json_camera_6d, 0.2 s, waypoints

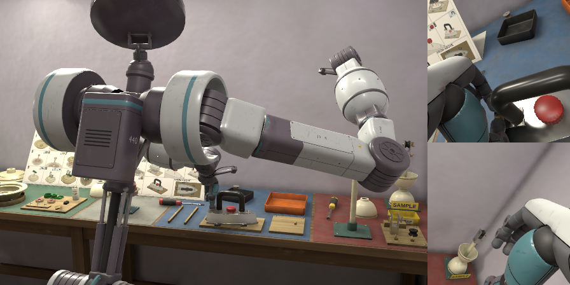R 562 -137 1666, 27 86 43, 68 -49 55, 46, tips 22 25 153, 34 91 155, 9 91 154. L -8 263 1813, 1 98 19, 8 18 -98, 4, tips 24 -41 133, 26 -76 135, 8 -54 91. Base. Camera 677, 0 -98 -20
{"right": {"position": [0.562, -0.137, 1.666], "rotation": [-0.683, -0.140, 0.716, 0.677, -0.491, 0.549], "gripper": 0.046, "thumb": [0.022, 0.025, 0.153], "index": [0.034, 0.091, 0.155], "middle": [0.009, 0.091, 0.154]}, "left": {"position": [-0.008, 0.263, 1.813], "rotation": [0.997, -0.022, 0.076, 0.078, 0.185, -0.980], "gripper": 0.004, "thumb": [0.024, -0.041, 0.133], "index": [0.026, -0.076, 0.135], "middle": [0.008, -0.054, 0.091]}, "base": [0.000, 0.000, 0.000]}

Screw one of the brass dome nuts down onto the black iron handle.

{"right": {"position": [0.561, -0.137, 1.666], "rotation": [-0.684, -0.141, 0.716, 0.676, -0.492, 0.549], "gripper": 0.046, "thumb": [0.022, 0.025, 0.153], "index": [0.034, 0.091, 0.154], "middle": [0.009, 0.091, 0.154]}, "left": {"position": [-0.008, 0.263, 1.813], "rotation": [0.970, -0.044, 0.240, 0.244, 0.192, -0.951], "gripper": 0.000, "thumb": [0.024, -0.047, 0.133], "index": [0.027, -0.072, 0.136], "middle": [0.009, -0.054, 0.093]}, "base": [0.000, 0.000, 0.000]}
